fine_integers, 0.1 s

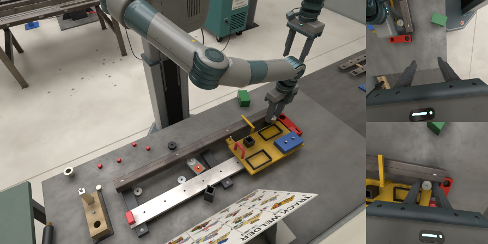R 529 200 72, -1 -1 -100, 1 100 -1, 42. L 423 362 258, 0 0 -100, -100 3 0, 69. Base. Camera 926 -448 835, -58 30 -76, 51 86 -5
52864,19964,7238,-158,-31296,109,4171,42340,36185,25800,-21811,22575,22,6857,0,0,0

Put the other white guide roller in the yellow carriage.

52620,19005,10419,-1499,-30821,-31,4171,42346,36190,25794,-21800,22569,38,6856,10,9,3
